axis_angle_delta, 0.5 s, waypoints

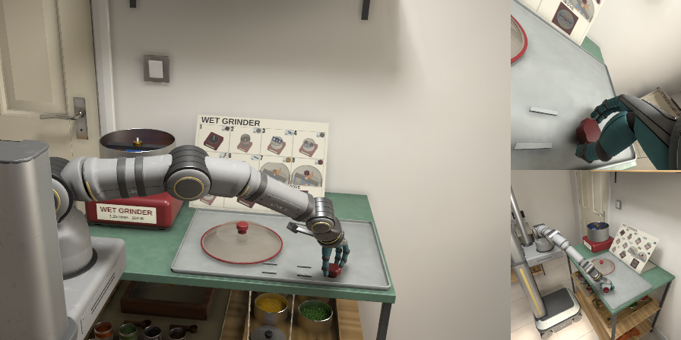R 307 -578 827, 1 0 -100, 81 -59 1, 47, tips 13 9 105, 20 69 105, 6 69 105. Base. Camera -795 -447 1506, 93 6 -37, 8 -100 4

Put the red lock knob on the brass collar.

position: 0.0 0.0 -0.2; rotation: -0.99 -0.01 -0.12 0.1; gripper: 3.8; thumb: 0.0 0.6 0.0; index: 0.0 -0.5 0.0; middle: -0.1 -0.5 0.0
